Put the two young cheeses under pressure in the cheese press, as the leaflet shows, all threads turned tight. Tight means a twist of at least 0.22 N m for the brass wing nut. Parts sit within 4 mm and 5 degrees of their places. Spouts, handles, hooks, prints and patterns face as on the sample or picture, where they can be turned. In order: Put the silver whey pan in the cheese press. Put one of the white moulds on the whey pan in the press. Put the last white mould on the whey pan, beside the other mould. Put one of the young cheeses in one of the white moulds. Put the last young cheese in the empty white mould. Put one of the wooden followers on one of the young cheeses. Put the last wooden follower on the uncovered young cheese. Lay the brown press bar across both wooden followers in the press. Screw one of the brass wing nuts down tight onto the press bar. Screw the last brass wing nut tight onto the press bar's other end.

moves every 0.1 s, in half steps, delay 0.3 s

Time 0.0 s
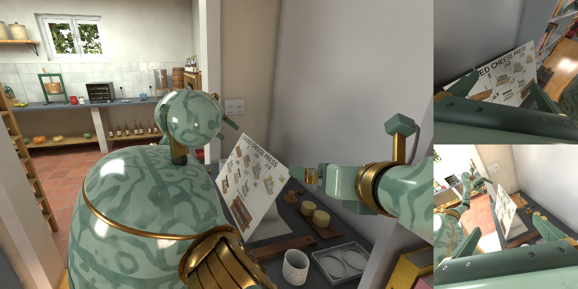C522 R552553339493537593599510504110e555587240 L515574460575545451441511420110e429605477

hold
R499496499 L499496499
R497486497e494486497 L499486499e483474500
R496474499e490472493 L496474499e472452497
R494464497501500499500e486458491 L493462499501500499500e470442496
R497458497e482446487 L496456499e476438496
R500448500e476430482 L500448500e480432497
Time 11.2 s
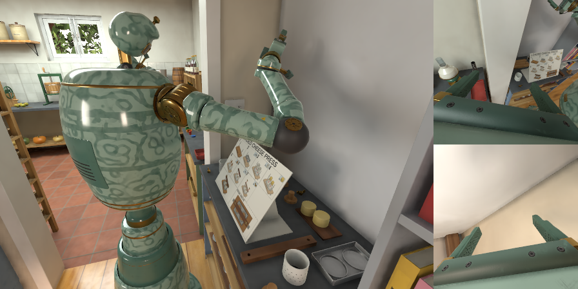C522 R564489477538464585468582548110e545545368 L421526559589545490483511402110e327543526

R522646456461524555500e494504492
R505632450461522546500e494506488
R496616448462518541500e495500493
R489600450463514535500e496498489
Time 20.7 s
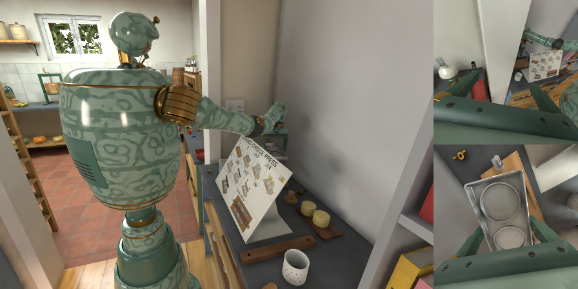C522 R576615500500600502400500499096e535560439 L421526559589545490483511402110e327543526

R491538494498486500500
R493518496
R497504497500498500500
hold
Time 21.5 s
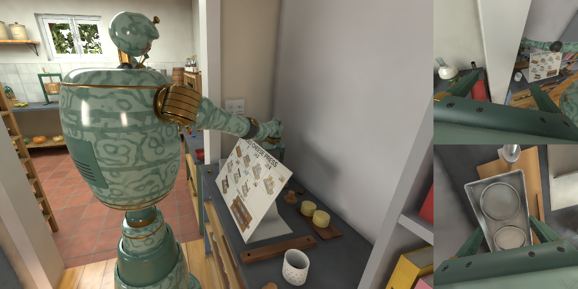C522 R574633498500600499402500479096e530563443 L421526559589545490483511402110e327543526

Re506490499
hold
Re511486496
R500498498
Re511484496
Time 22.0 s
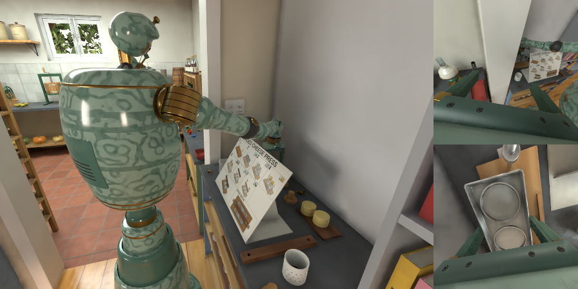C522 R574633499500600499402500479096e530562443 L421526559589545490483511402110e327543526

hold
Re508484500
hold
R502496498e505482503
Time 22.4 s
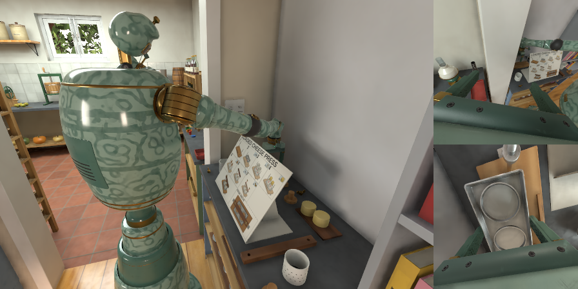C522 R574633499500600499402500479096e532559443 L421526559589545490483511402110e327543526

Re505480503
Re505482503
hold
Re501486504
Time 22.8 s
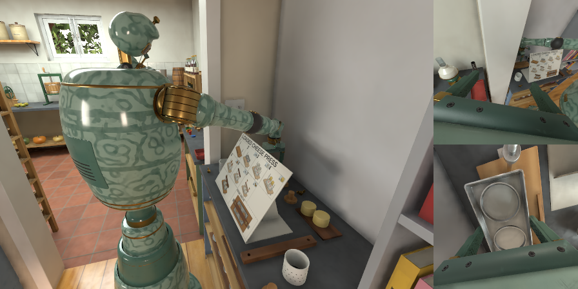C522 R574633499500600499402500479096e534556443 L421526559589545490483511402110e327543526

R500498498
hold
hold
R490506498500498500500
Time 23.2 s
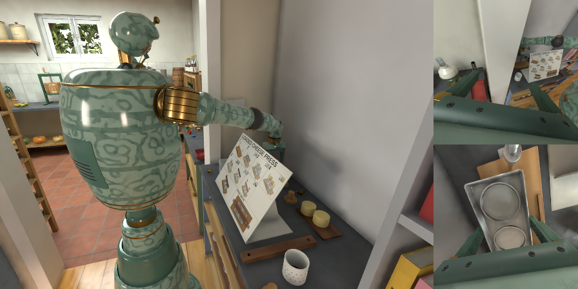C522 R574633499500600499402500479096e534553444 L421526559589545490483511402110e327543526

R482512498500496500500
R480512497500494500500
R480510497
R486504499500498500500
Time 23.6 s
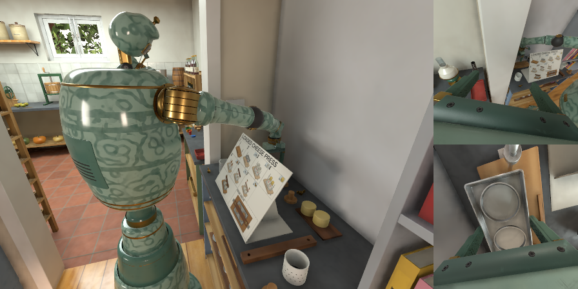C522 R573634499500600499402500478096e535553443 L421526559589545490483511402110e327543526

hold
hold
R500498500
hold
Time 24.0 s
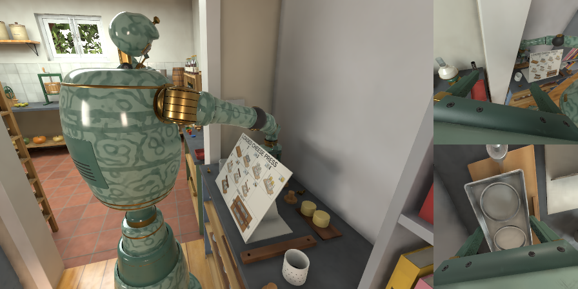C522 R570636498500600499403500475096e537553441 L421526559589545490483511402110e327543526

hold
hold
R489498504
R478498507500498500500e502488502
R476500507e502490502
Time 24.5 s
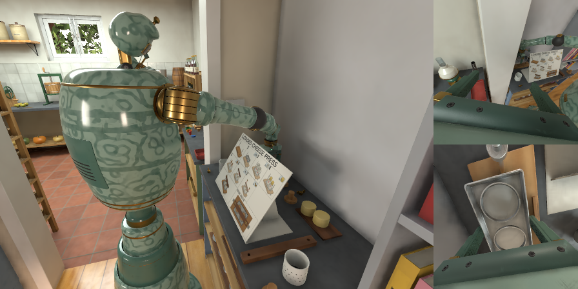C522 R570636498500600499403500475096e537553441 L421526559589545490483511402110e327543526

R478504505e500498502
R487512501e497506503
R498516502
R500516500
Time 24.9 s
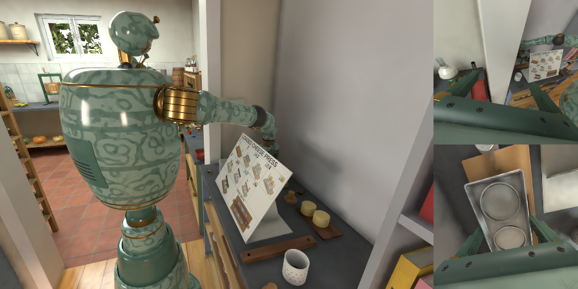C522 R566636500500600499403500474096e537551441 L421526559589545490483511402110e327543526

R500514500
R500508500
hold
hold
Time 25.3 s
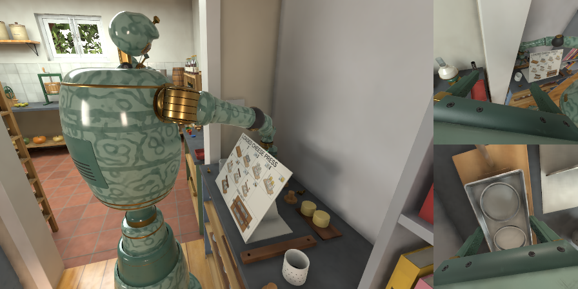C522 R565640500500600499403500474096e535553442 L421526559589545490483511402110e327543526

R498500498500498500514
hold
hold
R500500500
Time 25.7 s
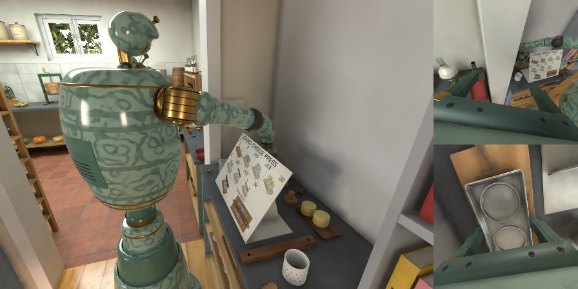C522 R565641500501600499403500474096e534554443 L421526559589545490483511402110e327543526

R500498500
R500486500
R500470500500500500494
R498460500498496500500
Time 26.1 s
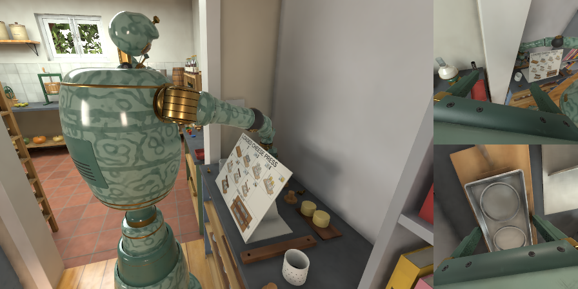C522 R565641500501600499404500474110e535554443 L421526559589545490483511402110e327543526

R493450503498488500494
R485440511498478500500
R480432516498472500494
R475428521496468501500
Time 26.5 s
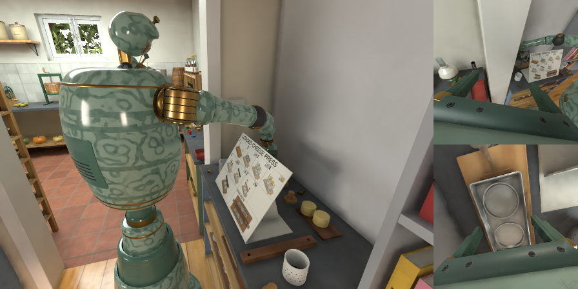C522 R564636500501600499404501472104e537550441 L421526559589545490483511402110e327543526

R470430522496466501496e502458511
R466436525498466502500e499460514
R461442528497466503500
R452454532499468506500
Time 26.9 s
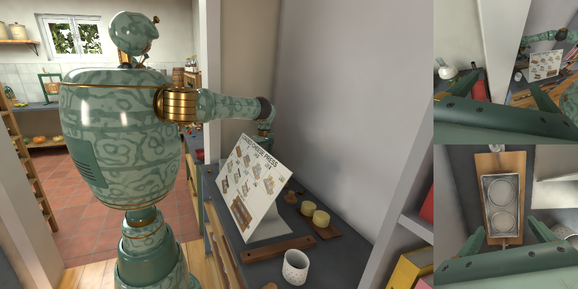C522 R560621504502600497412501453092e540542439 L421526559589545490483511402110e327543526

R443470536501468506500
R440494538502468498500
R437516535506468493500
R436536520504468491500
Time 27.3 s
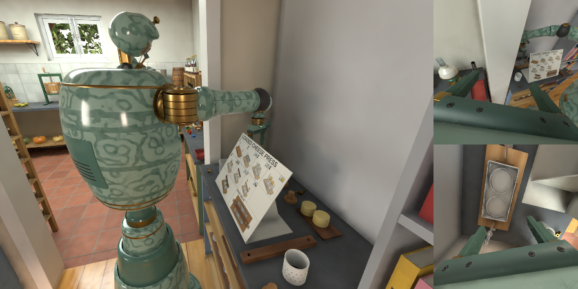C522 R551609510501600496427498432088e539535443 L421526559589545490483511402110e327543526

R437550506500468490500
R433560495495468493500e481520518
R433562487493470494500
R436556483493474494500
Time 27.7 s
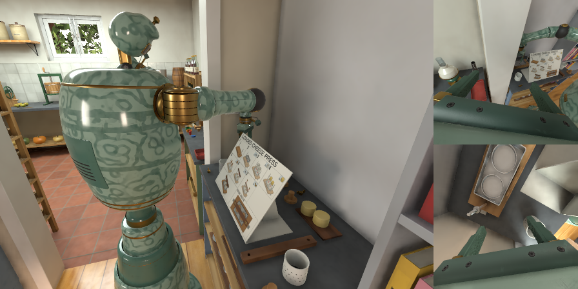C522 R537611517506600499446503416088e535536447 L421526559589545490483511402110e327543526

R442546483495478495500
R458532484497486497500
R472520487498492500500
R487508493
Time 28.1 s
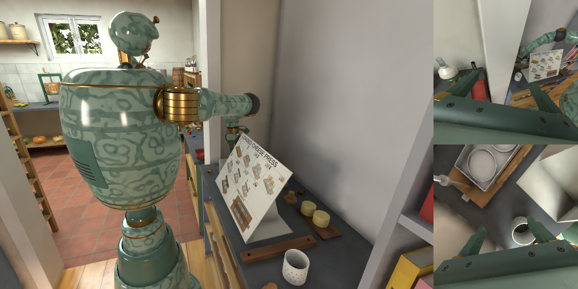C522 R522625515512599497467501406088e531541451 L421526559589545490483511402110e327543526

hold
hold
hold
hold
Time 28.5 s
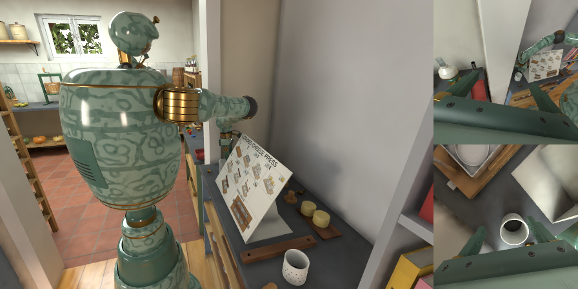C522 R516630512513599497475500403088e530544452 L421526559589545490483511402110e327543526

R486502497
R475504492
R469510491
R469516493500500498500
R481524496
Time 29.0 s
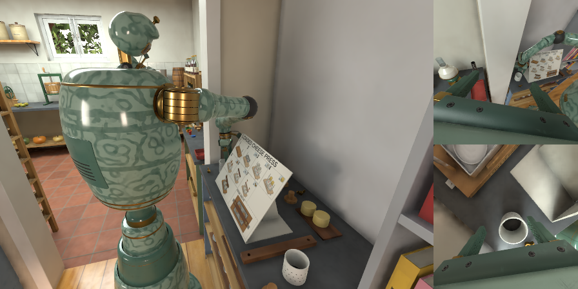C522 R514630512513599497474500403088e530544452 L421526559589545490483511402110e327543526

R494528499500500500497
R500526498
R500522498500500500497
R500512500
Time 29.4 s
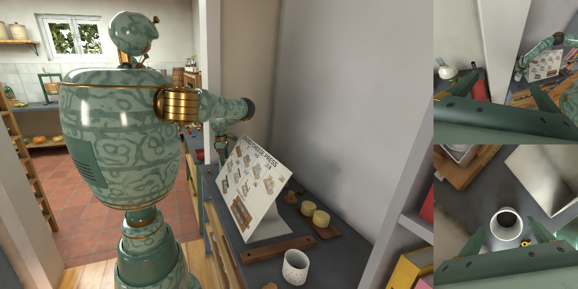C522 R509635511514599496474500403088e528546454 L421526559589545490483511402110e327543526

R498504500500500500497
hold
R500500498500500500497
hold
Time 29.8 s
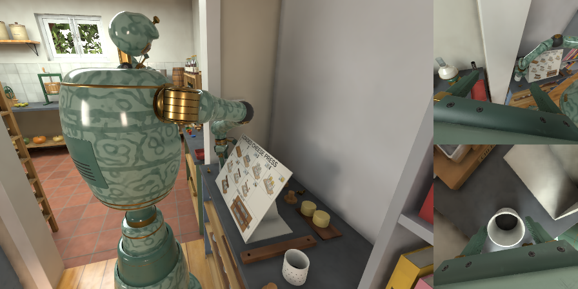C522 R509639511514599496474500403079e526549454 L421526559589545490483511402110e327543526

R500500500500500500497
hold
R500498500500500500497
hold
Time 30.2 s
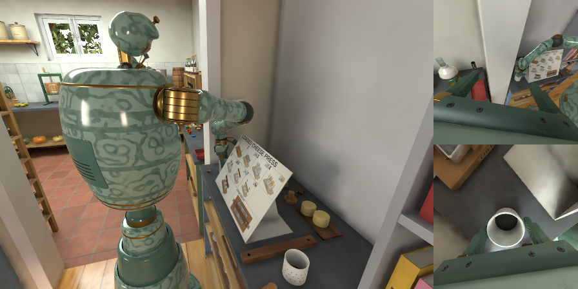C522 R509639511514599496474500403073e526550454 L421526559589545490483511402110e327543526

R500498498500500500497
hold
R500500500500500500497
hold
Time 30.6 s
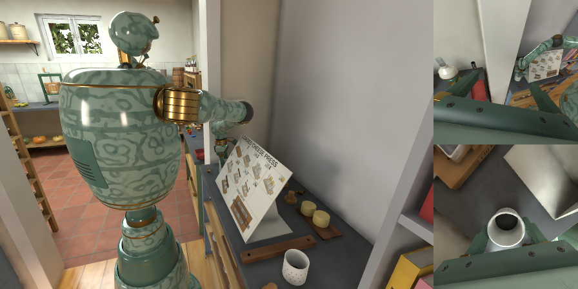C522 R509639511514599496474500403067e526550454 L421526559589545490483511402110e327543526

R498500500500500500497
R498500498500500500497
R500500498500498500497
hold
R500500500500500500497
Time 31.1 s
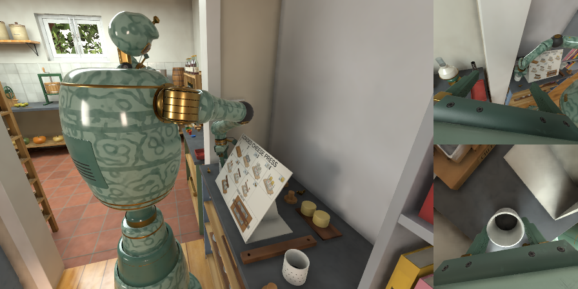C522 R509639511514599496474500403067e526550454 L421526559589545490483511402110e327543526

R500494500
R500482500
R502468500
R506458499500498500500
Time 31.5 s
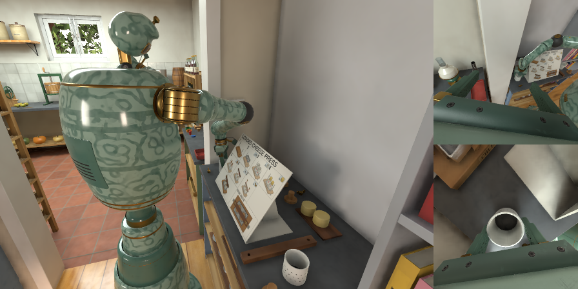C522 R509639511514599496475500403066e526550454 L421526559589545490483511402110e327543526

R519448504500494500500e515462495
R537438508498488498500
R551428512499484496500
R559424511498484498500
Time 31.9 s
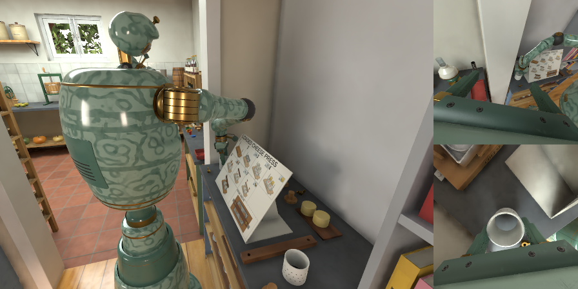C522 R510633511514599497475500403066e528546453 L421526559589545490483511402110e327543526

R563426510498484498500
R568430509500484498500
R572436506500486498500
R578448499500488502500
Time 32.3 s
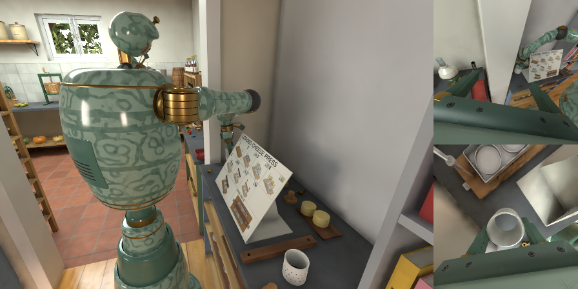C522 R520617513517599498486500401066e533536450 L421526559589545490483511402110e327543526

R583468488501494504500
R584496472503506507500
R579522461502512509500
R565544449501506504500e523520460
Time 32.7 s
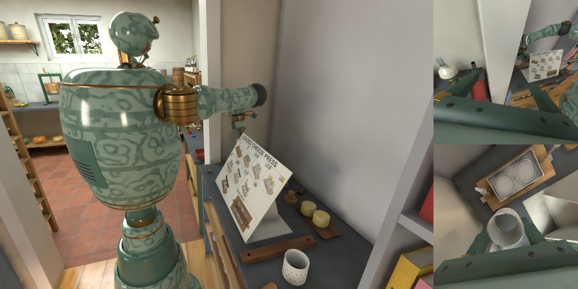C522 R536604515517599500497500400066e537531445 L421526559589545490483511402110e327543526

R554554443498498500500
R549558439498494498500
R544560442499492496500
R539554447499492496500
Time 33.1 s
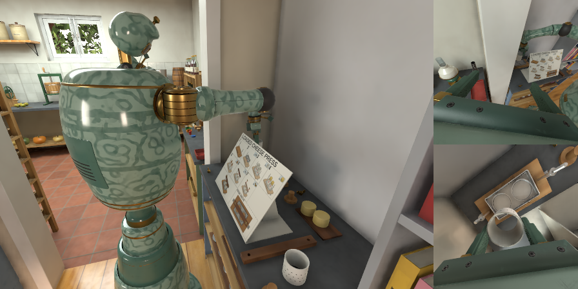C522 R554608507512599500493501400066e543534436 L421526559589545490483511402110e327543526

R533544454498494498500
R524530467498496500500
R513516480
R504504491
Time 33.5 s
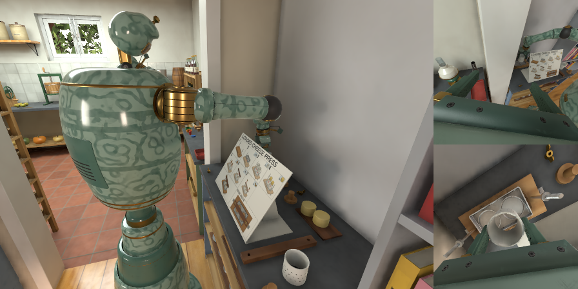C522 R564621494515599500498500400066e547540427 L421526559589545490483511402110e327543526

R501500496
hold
hold
hold
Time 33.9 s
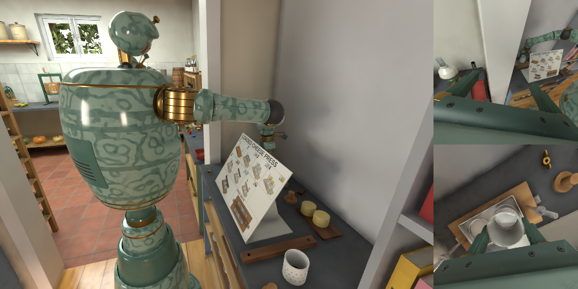C522 R568625489515599499500499400066e548543423 L421526559589545490483511402110e327543526

R500504500502498498500
R502510500505498497500
R502516498
R500520498
R500520500
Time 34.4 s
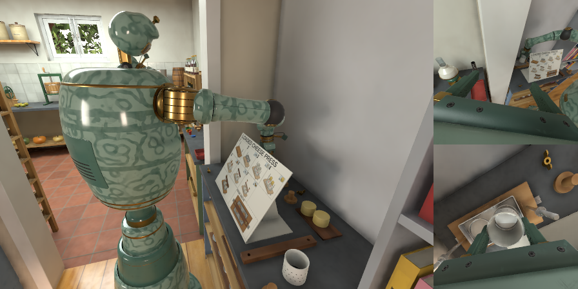C522 R568626489516599501501501400066e548543423 L421526559589545490483511402110e327543526

R500520500
R498514498
R498506498
R498502498
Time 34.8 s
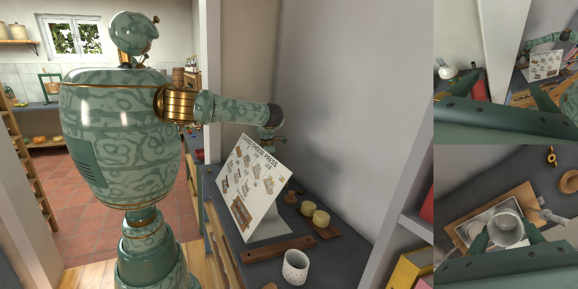C522 R568631489516599501501501400066e547545423 L421526559589545490483511402110e327543526

hold
hold
hold
R500500500500500500511
hold
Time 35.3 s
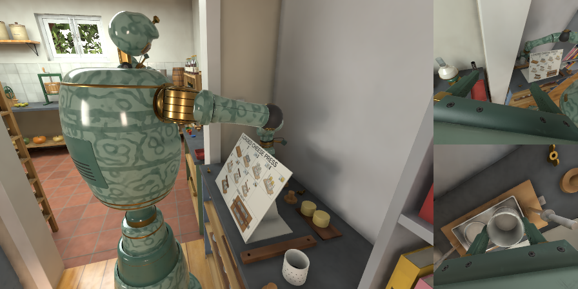C522 R568632489516599502501502400066e547547424 L421526559589545490483511402110e327543526

hold
hold
R500492498
R500478498
R500464500500500500510e507474495
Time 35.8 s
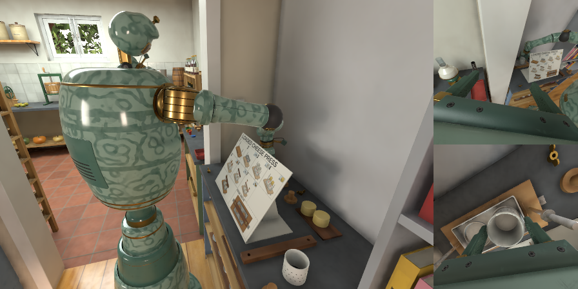C522 R568632489516599502501501400077e547547424 L421526559589545490483511402110e327543526

R500452500500502500500
R498438500500504498500
R500422498500508498500
R506420483499512496500
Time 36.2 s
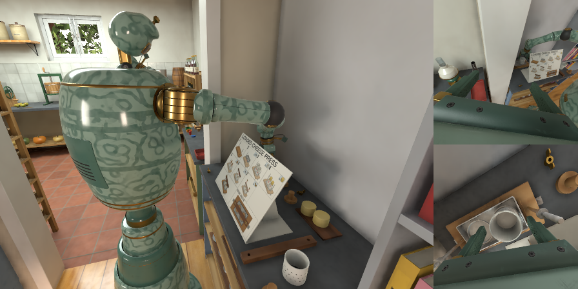C522 R568627489516599502501502400087e548544423 L421526559589545490483511402110e327543526

R512432458499514496500
R518456432499516496500
R523480415499514496500
R526496405497512497500
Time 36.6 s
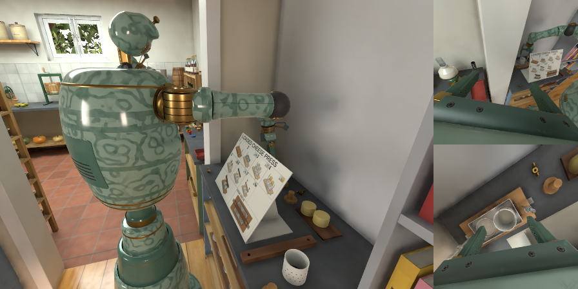C522 R569610486519598501494502400087e550535418 L421526559589545490483511402110e327543526

R526502403497512497500
R525500407499512496500
R523498407499512496500
R522500411498512498500
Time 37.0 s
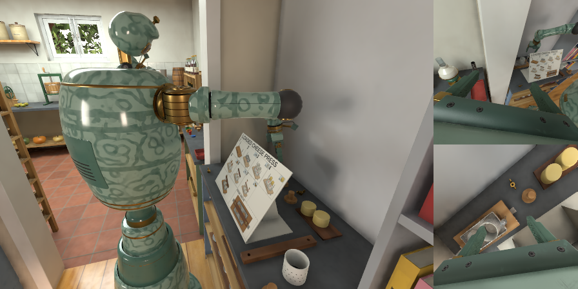C522 R574606467522598498483501401087e553532402 L421526559589545490483511402110e327543526

R520500421498510498500
R517500436498508498500
R512500458498506498500
R508500475498504500500
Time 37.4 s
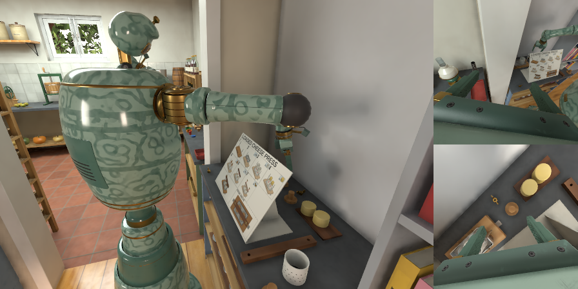C522 R580606448525597495474502403087e552532384 L421526559589545490483511402110e327543526

hold
hold
R498498500
hold
